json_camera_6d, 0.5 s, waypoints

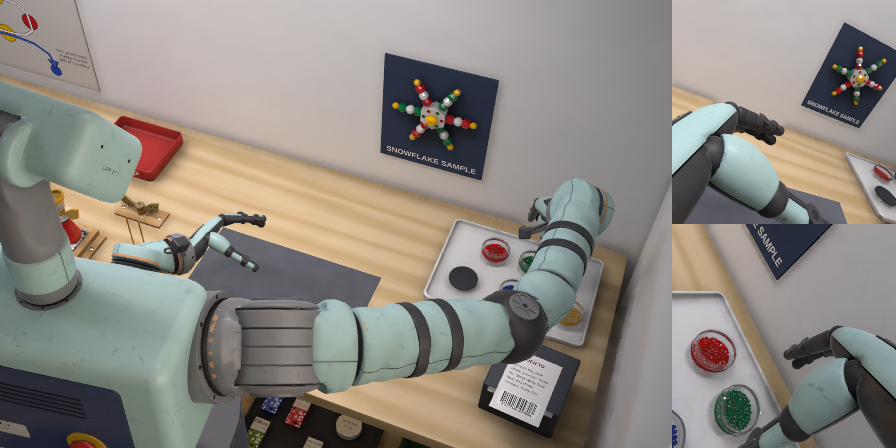R 349 24 1404, 1 67 74, -2 -74 67, 81, tips 13 -10 103, 18 89 104, 3 90 105. L -130 30 1339, 94 26 22, -5 74 -67, 81, tips 13 10 103, 18 -89 104, 3 -90 105. Base. Camera 1154, -1 -67 -74
{"right": {"position": [0.349, 0.024, 1.404], "rotation": [-1.000, 0.024, -0.010, -0.025, -0.740, 0.672], "gripper": 0.081, "thumb": [0.013, -0.010, 0.103], "index": [0.018, 0.089, 0.104], "middle": [0.003, 0.090, 0.105]}, "left": {"position": [-0.130, 0.030, 1.339], "rotation": [0.335, -0.618, -0.711, -0.049, 0.742, -0.669], "gripper": 0.081, "thumb": [0.013, 0.010, 0.103], "index": [0.018, -0.089, 0.104], "middle": [0.003, -0.090, 0.105]}, "base": [0.000, 0.000, 0.000]}

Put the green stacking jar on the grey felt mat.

{"right": {"position": [0.348, 0.046, 1.433], "rotation": [-1.000, 0.024, -0.011, -0.025, -0.740, 0.673], "gripper": 0.062, "thumb": [0.013, 0.010, 0.107], "index": [0.018, 0.075, 0.107], "middle": [0.003, 0.080, 0.105]}, "left": {"position": [-0.130, 0.030, 1.339], "rotation": [0.335, -0.619, -0.711, -0.049, 0.742, -0.669], "gripper": 0.081, "thumb": [0.013, 0.010, 0.103], "index": [0.018, -0.089, 0.104], "middle": [0.003, -0.089, 0.105]}, "base": [0.000, 0.000, 0.000]}
